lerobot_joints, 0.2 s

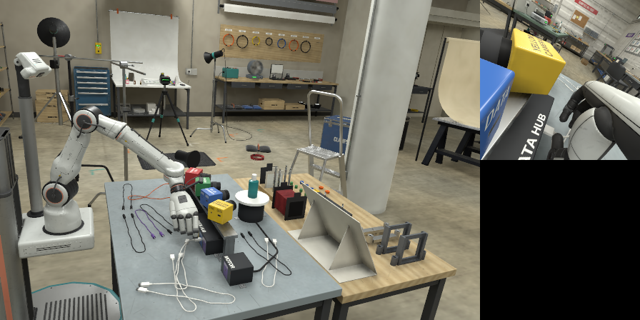R joints 21 17 109 -77 57 100, 567 -357 52, 13 -18 -98, -6 -98 18, 13, tips 24 42 155, 24 92 157, 9 61 105, -14 58 93, -31 56 84. Torso joints 372. Base. Camera 191 -1634 836, 38 87 -31, 92 -38 8
{"j1.pos": 21.2, "j2.pos": 16.6, "j3.pos": 109.4, "j4.pos": -77.2, "j5.pos": 56.6, "j6.pos": 100.4, "grip.pos": 10, "thumb_x.pos": 24.3, "thumb_y.pos": 41.8, "thumb_z.pos": 154.8, "index_x.pos": 24.4, "index_y.pos": 91.8, "index_z.pos": 156.6, "middle_x.pos": 9.3, "middle_y.pos": 61.3, "middle_z.pos": 104.9, "ring_x.pos": -14.3, "ring_y.pos": 57.6, "ring_z.pos": 93.0, "little_x.pos": -30.6, "little_y.pos": 56.4, "little_z.pos": 83.6, "t1.pos": 372.1, "forward.pos": 0.0, "left.pos": 0.0, "turn_left.pos": 0.0}

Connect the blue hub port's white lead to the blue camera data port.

{"j1.pos": 22.2, "j2.pos": 12.6, "j3.pos": 111.6, "j4.pos": -75.9, "j5.pos": 56.8, "j6.pos": 97.5, "grip.pos": 10, "thumb_x.pos": 23.9, "thumb_y.pos": 41.4, "thumb_z.pos": 154.8, "index_x.pos": 24.0, "index_y.pos": 92.0, "index_z.pos": 156.3, "middle_x.pos": 9.2, "middle_y.pos": 61.8, "middle_z.pos": 104.7, "ring_x.pos": -14.4, "ring_y.pos": 57.5, "ring_z.pos": 93.5, "little_x.pos": -29.8, "little_y.pos": 55.4, "little_z.pos": 84.3, "t1.pos": 372.0, "forward.pos": 0.0, "left.pos": 0.1, "turn_left.pos": 0.0}
